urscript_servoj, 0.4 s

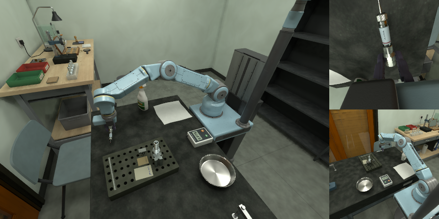R joints 4 58 24 52 -50 89 -93, 736 58 68, 0 -4 -100, 99 -11 0, 23. Torso joints 480. Base. Camera 685 657 630, -29 -73 -62, -94 35 2
servoj([0.0649, 1.0142, 0.4238, 0.9013, -0.8723, 1.5503, -1.6305])
rq_move(173)
set_torso([0.480])
set_base([0.000, 0.000, 0.0000])

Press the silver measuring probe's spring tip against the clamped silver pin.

servoj([0.0633, 0.7854, 0.4836, 1.2364, -0.7845, 1.4313, -1.4443])
rq_move(255)
set_base([0.000, 0.000, 0.0001])
